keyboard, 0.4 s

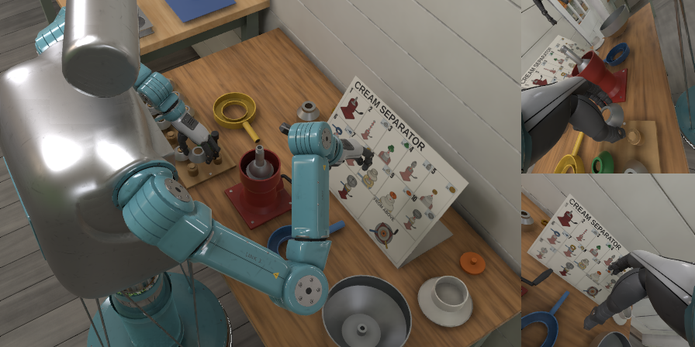R 170 1043 792, 0 100 0, 86 0 51, 96, tips 15 -12 123, 21 106 124, 4 106 125. L -181 1234 1003, 2 100 -1, -92 2 40, 53, tips 16 -11 125, 21 -79 125, 4 -80 125. Base. Camera 1333, -1 80 61, 100 1 0

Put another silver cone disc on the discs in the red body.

L> d50 r65 s23 e16 x15
